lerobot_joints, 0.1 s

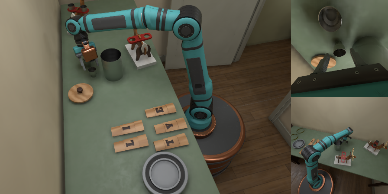R joints 29 12 91 17 92 -133, 670 -262 68, -8 39 -92, -98 -20 0, 65. Camera 628 664 894, -18 -60 -78, -96 29 0
{"j1.pos": 29.1, "j2.pos": 12.3, "j3.pos": 91.2, "j4.pos": 17.4, "j5.pos": 91.9, "j6.pos": -132.5, "grip.pos": 59}

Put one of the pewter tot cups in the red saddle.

{"j1.pos": 28.6, "j2.pos": 11.9, "j3.pos": 93.5, "j4.pos": 17.6, "j5.pos": 89.5, "j6.pos": -132.8, "grip.pos": 59}
